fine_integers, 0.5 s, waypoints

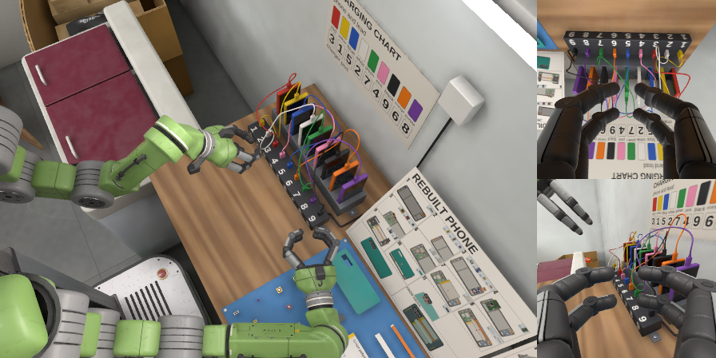R 585 -200 198, 38 92 -2, 92 -38 0, 24, tips 19 -20 131, 18 20 131, -18 20 130, -18 -20 131. L 552 27 261, 64 0 -77, 0 100 0, 17, tips 18 17 147, 18 -16 146, -18 -16 147, -18 17 147. Base. Camera 366 -433 1172, 19 37 -91, 87 -49 -2
58538,-19960,19836,-15071,-10070,-14787,2381,1852,-1972,13089,1842,2009,13077,-1842,1962,13044,-1842,-1954,13061,55154,2657,26086,17,24503,-13,1663,1827,1663,14673,1842,-1600,14626,-1842,-1640,14673,-1842,1667,14662,0,0,0

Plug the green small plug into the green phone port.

done
